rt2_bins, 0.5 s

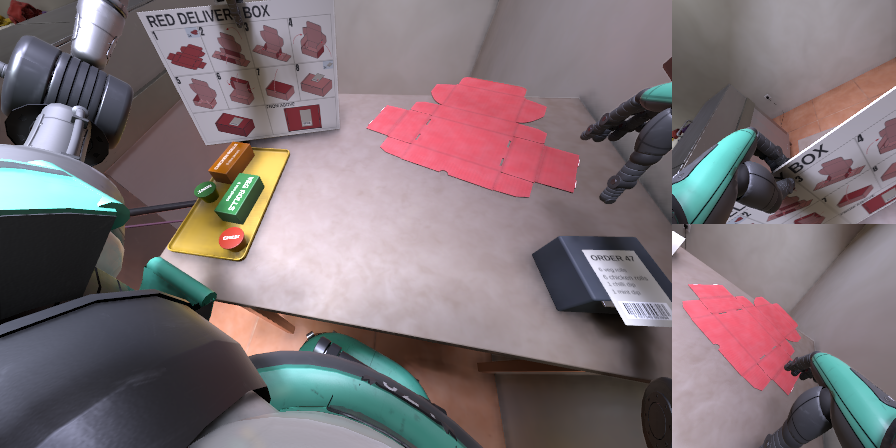R 523 -161 1011, 9 2 -100, 98 17 9, 96, tips 15 -12 123, 21 106 124, 4 106 125, -13 107 122, -28 104 102. L 609 556 1105, 4 3 -100, -81 -58 -5, 0, tips 15 -37 123, 23 -49 125, 6 -49 122, -10 -43 56, -22 -42 51. Base. Head 29 49. Camera 134 38 1255, 45 32 -83, 47 -88 -7

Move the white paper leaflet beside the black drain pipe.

0 128 128 128 128 128 128 0 128 128 128 128 128 128 128 128 128 128 128 128 128 128 128 150 145 113 128 128 128 255 128 128 128 128 128 128 128 128 128 128 128 128 128 128 128 128 128 128 128 128
